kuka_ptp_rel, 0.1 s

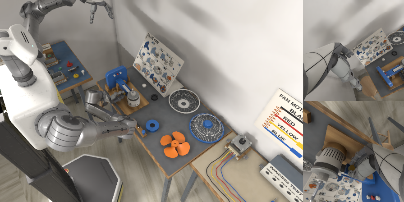R joints 47 -1 -99 88 -8 -90 -60, 504 171 874, 100 1 -1, -1 18 -98, 18, tips 15 32 134, 25 65 135, 7 66 135, -11 63 131. L joints 45 87 -8 130 84 -93 53, 529 385 1314, 0 0 -100, -100 0 0, 104, tips 9 10 133, 25 -112 135, 7 -113 135, -11 -113 131. Torso joints 812. Base. Camera 122 -718 1959, 36 52 -77, 83 -56 1

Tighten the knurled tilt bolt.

R: PTP_REL {A1 -2.60, A2 2.75, A3 1.20, A4 0.26, A5 -8.17, A6 7.69, A7 10.25}
R: GRIP(0.1)
R: SET_thumb({thumb_x 0.0, thumb_y 3.5, thumb_z -0.9})
R: SET_index({index_x 0.1, index_y -1.5, index_z -0.3})
R: SET_middle({middle_x 0.4, middle_y -1.0, middle_z -0.4})
L: PTP_REL {A1 -0.11, A2 0.04, A3 0.08, A4 -0.03, A5 0.01, A6 0.06, A7 -0.06}
